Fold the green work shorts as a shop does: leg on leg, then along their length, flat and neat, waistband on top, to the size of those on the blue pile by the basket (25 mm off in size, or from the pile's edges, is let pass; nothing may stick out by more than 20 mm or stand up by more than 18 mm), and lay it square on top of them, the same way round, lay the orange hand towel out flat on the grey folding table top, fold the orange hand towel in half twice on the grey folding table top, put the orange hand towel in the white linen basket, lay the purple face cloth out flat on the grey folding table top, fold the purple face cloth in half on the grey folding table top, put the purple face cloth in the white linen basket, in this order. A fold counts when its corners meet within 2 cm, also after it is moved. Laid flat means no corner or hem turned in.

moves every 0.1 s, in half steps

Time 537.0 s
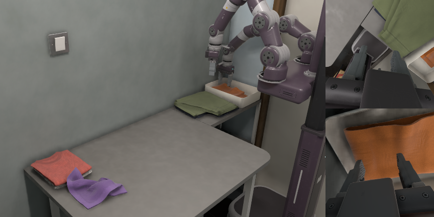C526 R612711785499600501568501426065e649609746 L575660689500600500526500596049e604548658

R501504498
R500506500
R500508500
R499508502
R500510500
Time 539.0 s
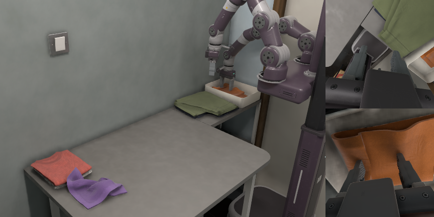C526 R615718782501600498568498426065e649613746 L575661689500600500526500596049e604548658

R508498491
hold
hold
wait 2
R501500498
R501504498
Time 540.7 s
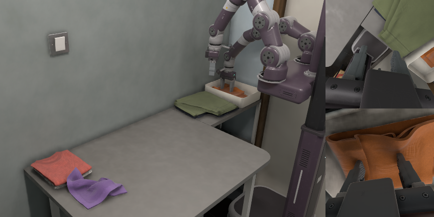C526 R616720781502600498568498426065e649614745 L575661689500600500526500596049e604548658

R501502498
R503502497500500500504
R504502495
R504502495498500499505
R505502494
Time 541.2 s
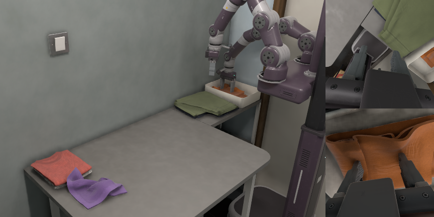C526 R616720781502600498568497426072e649614745 L575660689500600500526500596049e604548658

R507502495500500500504
R507502495
R505502494500500500503
R505502494
R505502494498500499504
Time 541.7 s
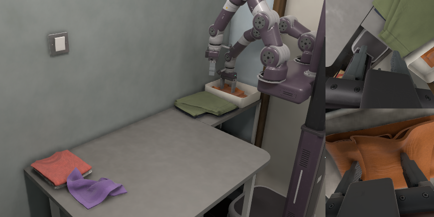C526 R617721780501600498568498426082e650613745 L575661689500600500526500596049e604548658

R505502494
R505502494498500499504
R507502492
R505502494500500497503
R507504492
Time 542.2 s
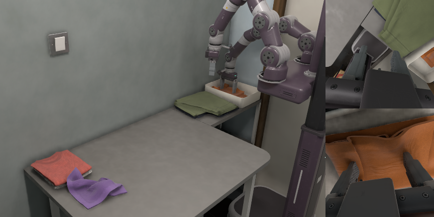C526 R617721779502600499568498426089e650613745 L575660689500600500526500596049e604548658

R507504492498500499504
R507502492
hold
hold
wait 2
R504502495498500499497
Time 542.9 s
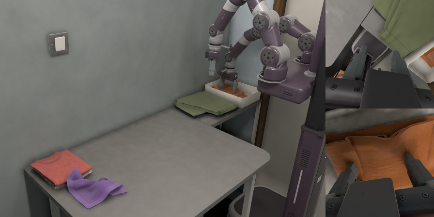C526 R618721779502600499568498426093e650612745 L575661689500600500526500596049e604548658

R504492495498500499509
R504480495
R503470497498500499497
R504462498497500500490
R505468497
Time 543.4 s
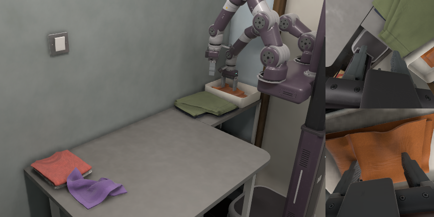C526 R618715778502600498568497427082e650607744 L575661689500600500526500596049e604548658

R509478492500500500489
R518486482
R525490474502500501494
R527494475503500503500
R523496480
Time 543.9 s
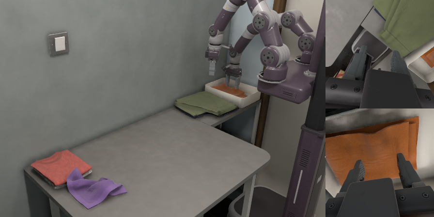C526 R623712774500600499568499427065e653600743 L575660689500600500526500596049e604548658

R513498488
R505500494
hold
hold
R508500491500500500493
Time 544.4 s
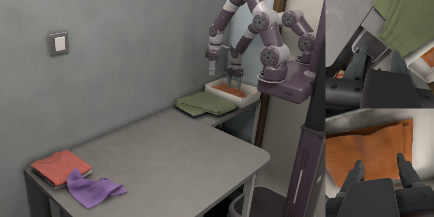C526 R625712773500600499568499427065e653599742 L575661689500600500526500596049e604548658

R516504482500500500487
R521508479
R522508477500500500494
R521508479
R518506479
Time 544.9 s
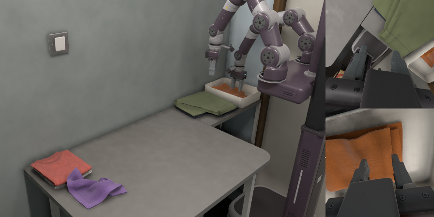C526 R629714768500600499568499427046e654598741 L575660689500600500526500596049e604548658

R512504486
hold
hold
R501498498
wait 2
R501500498
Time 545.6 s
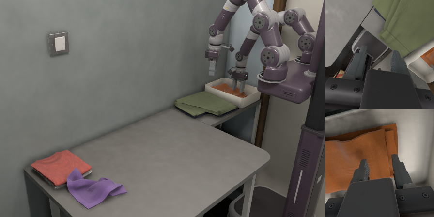C526 R631715766500600499568499427046e655597740 L575661689500600500526500596049e604548658

R501504498502500501500
R501508498
R501512498502500501500
R502514501
R502514501502500501500
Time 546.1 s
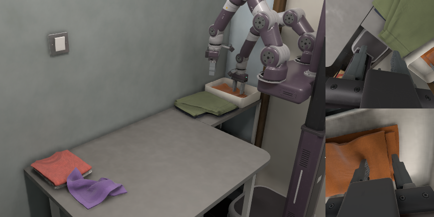C526 R631718766500600500568500427046e655600741 L575661689500600500526500596049e604548658

R500514500
R501512498502500501500
R501508498
R501506498502500501500
hold
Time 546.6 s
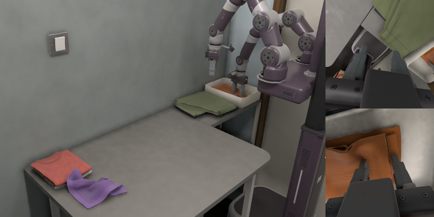C526 R631721766499600501568502427046e654602741 L575660689500600500526500596049e604548658

hold
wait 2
R500498500500500500497
R499498502500500500494
hold
R499500502500500500497
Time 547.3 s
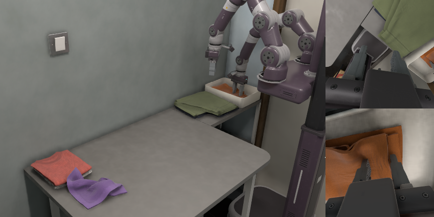C526 R630721767499600501568502427040e654603741 L575661689500600500526500596049e604548658

hold
R499500502500500500497
hold
R500500500500500500497
R500500500
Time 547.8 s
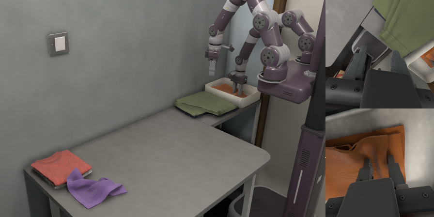C526 R630721767499600501568502427031e654603741 L575661689500600500526500596049e604548658

R499500502500500500497
R499498502
hold
R500498500
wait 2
R499500502500500500496
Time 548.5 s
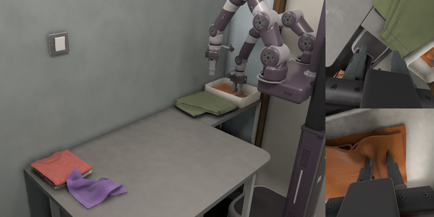C526 R629721768499600501568502427028e654603742 L575661689500600500526500596049e604548658

R496500505500500500490
R496498505
R496498505502500501495
R496498505
R497500503500500500495
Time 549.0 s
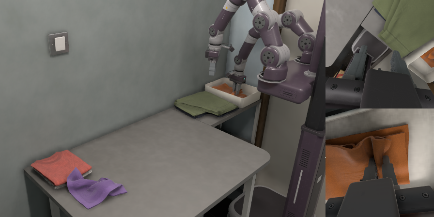C526 R628721769498600501568502427014e654604742 L575661689500600500526500596049e604548658

R497500503
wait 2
R501498498500500500497
R501498498500500500506
hold
R501500498500500500504
hold
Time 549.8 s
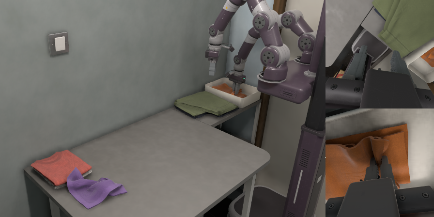C526 R628721770498600501568502427009e653604742 L575661689500600500526500596049e604548658

R500500500500500500492
hold
R501498498500500500497
hold
hold
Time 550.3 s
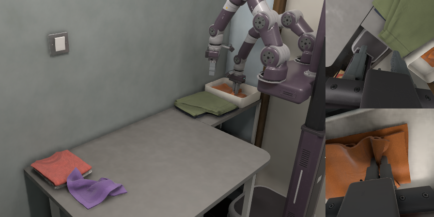C526 R628721770498600501568502426008e653604742 L575661689500600500526500596049e604548658

hold
R501500498
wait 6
R501496498
R500492500
R500488500
R500486500
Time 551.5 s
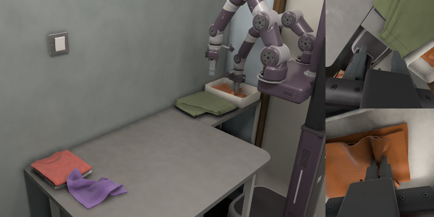C526 R627719770498600501568502426008e654603742 L575661689500600500526500596049e604548658

R500482500
R499480502
R499480502
R500480500
R500480500
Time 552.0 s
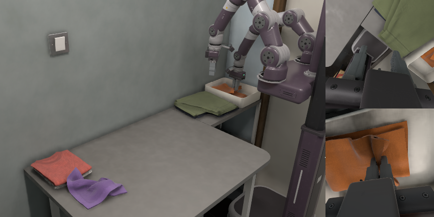C526 R627715771498600501568502426008e654599742 L575661689500600500526500596049e604548658

R500484500
R499486502
R500490500
hold
hold
R501498498
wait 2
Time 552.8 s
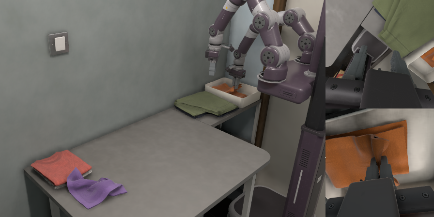C526 R627712771498600501568502426008e654597741 L575661689500600500526500596049e604548658

R500492500
R499486502
R497480500
R496476502
R497472503
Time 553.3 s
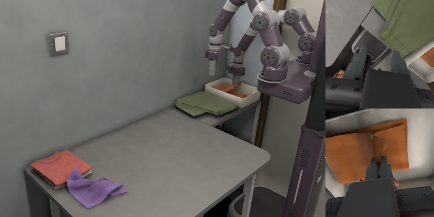C526 R626708772498600501568502426008e655594741 L575661689500600500526500596049e604548658

R497472503
R497474503
R499476502
R500478500
R500480500
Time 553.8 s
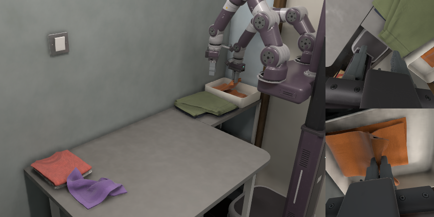C526 R625702772498600501568502426008e656590740 L575661689500600500526500596049e604548658

R500482500
R500484500
R500486500
R501490498
R503492497
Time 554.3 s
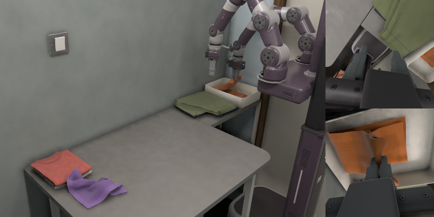C526 R625699773498600501568502426008e656587739 L575661689500600500526500596049e604548658

R505494494
R508496491
R512498486
R510498488
R509498489
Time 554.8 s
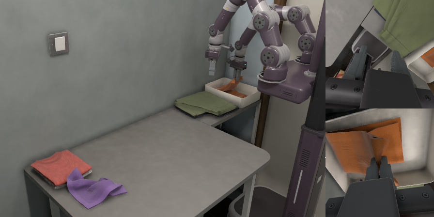C526 R627698770498600501568502426008e657586738 L575660689500600500526500596049e604548658

hold
hold
R501498498
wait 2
R503500497
R504504495
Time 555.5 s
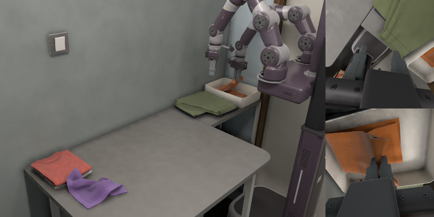C526 R628698770498600501568502426008e657585738 L575661689500600500526500596049e604548658

R505508494
R505510494
R505512494
R507514492
R507514492
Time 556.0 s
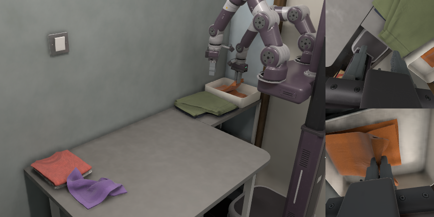C526 R629702769498600501568502426008e657587738 L575661689500600500526500596049e604548658

R505514494
R505514494
R505516494
R505516494
R505514494
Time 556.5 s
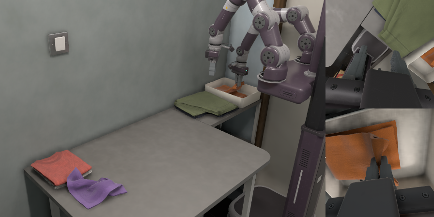C526 R630707767498600501568502426008e656590739 L575661689500600500526500596049e604548658

R504514495
R504516495
R504516495
R504516495
R504516495
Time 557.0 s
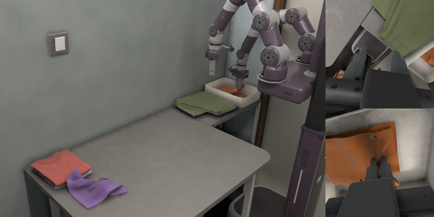C526 R631712767498600501568502426008e656594740 L575661689500600500526500596049e604548658

R504514495
R503514497
R503512497
R501508498
R501506498
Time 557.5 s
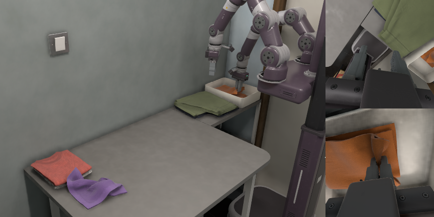C526 R631715766498600501568502427008e655597740 L575661689500600500526500596049e604548658

hold
hold
hold
R504496495500500500510
R507492492500500500517
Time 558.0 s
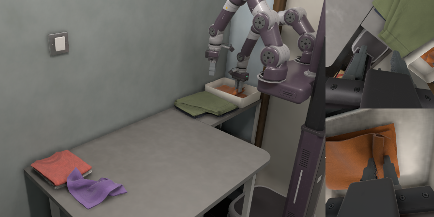C526 R631715766498600501568502427025e655597740 L575661689500600500526500596049e604548658

R507492492
R507492492500500500512
R508492491
R508492491500500500513
R507492492
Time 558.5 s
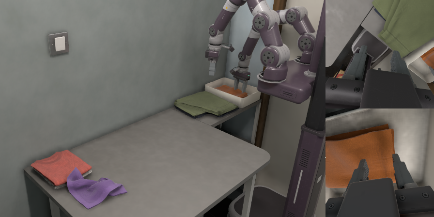C526 R633713764498600501568502427050e656595739 L575661689500600500526500596049e604548658

R507492492500500500512
R508492491
R508494491
R505496494
hold
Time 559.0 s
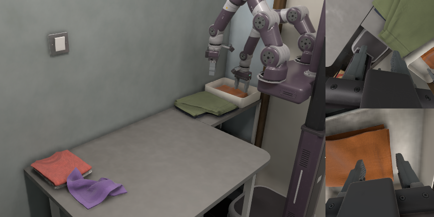C526 R634712762498600501568502427062e657593739 L575661689500600500526500596049e604548658

hold
R503486497
R504470493
R505454488
R506442487
